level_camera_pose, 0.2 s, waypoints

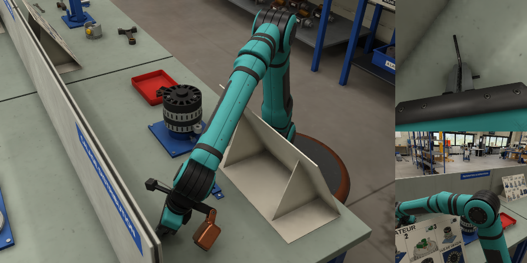R -107 879 698, -43 90 7, 14 0 99, 5. Base. Camera 894, 0 61 79, 100 1 0
R473720425457590507514500599005 B500500500

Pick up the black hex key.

R473712426458590505515502599000
